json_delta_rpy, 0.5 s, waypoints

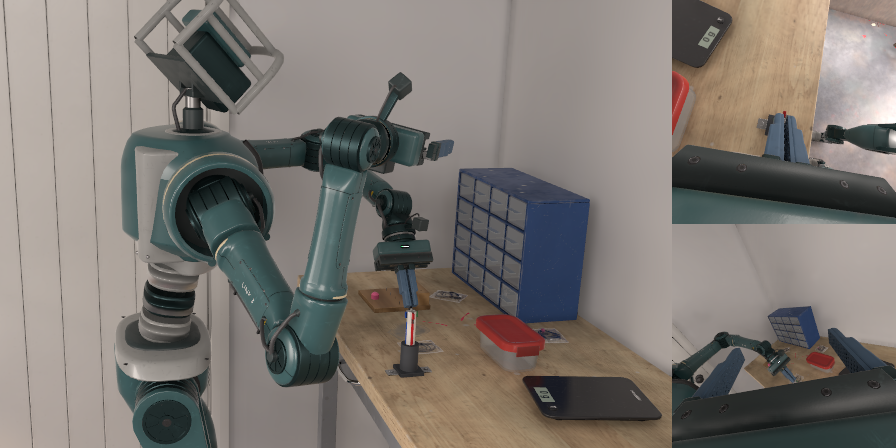R 319 -362 1401, 67 74 -7, 73 -67 -15, 110. L 446 -78 1029, 1 -59 -81, -100 1 -2, 3. Base. Camera -115 -1514 1576, 26 93 -25, 96 -26 3

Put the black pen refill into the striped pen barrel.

{"left": {"position": {"x": 0.0, "y": -0.1, "z": 0.3}, "rotation": {"roll": 0.3, "pitch": 0.4, "yaw": -0.7}, "grip": 0.15}, "base": {"forward": -0.1, "left": 0.2, "turn_left": 0.0}}
